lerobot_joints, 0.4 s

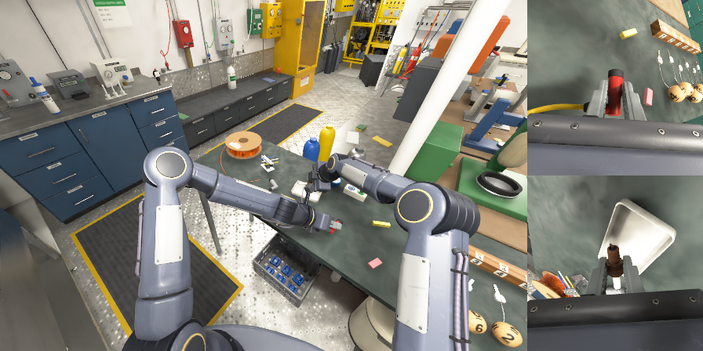R joints -11 58 4 61 -9 37 88, 697 -11 58, 40 36 -84, -85 -19 -49, 20. L joints 8 52 39 107 63 -4 98, 499 -107 76, 35 -75 -56, -53 -65 54, 20. Torso joints 532. Base. Camera 55 22 653, 72 19 -67, 25 -97 0
{"right_j1.pos": -11.1, "right_j2.pos": 58.4, "right_j3.pos": 3.9, "right_j4.pos": 61.2, "right_j5.pos": -9.3, "right_j6.pos": 36.9, "right_j7.pos": 88.1, "right_grip.pos": 18, "left_j1.pos": 8.1, "left_j2.pos": 51.9, "left_j3.pos": 39.3, "left_j4.pos": 107.4, "left_j5.pos": 63.0, "left_j6.pos": -4.3, "left_j7.pos": 98.2, "left_grip.pos": 18, "t1.pos": 531.6, "forward.pos": 0.0, "left.pos": 0.0, "turn_left.pos": 0.0}

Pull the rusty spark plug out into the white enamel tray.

{"right_j1.pos": -10.3, "right_j2.pos": 60.5, "right_j3.pos": 3.7, "right_j4.pos": 62.2, "right_j5.pos": -9.1, "right_j6.pos": 33.8, "right_j7.pos": 87.5, "right_grip.pos": 33, "left_j1.pos": 8.2, "left_j2.pos": 51.9, "left_j3.pos": 39.4, "left_j4.pos": 107.4, "left_j5.pos": 63.0, "left_j6.pos": -4.4, "left_j7.pos": 98.2, "left_grip.pos": 0, "t1.pos": 531.7, "forward.pos": 0.2, "left.pos": 0.0, "turn_left.pos": 0.0}
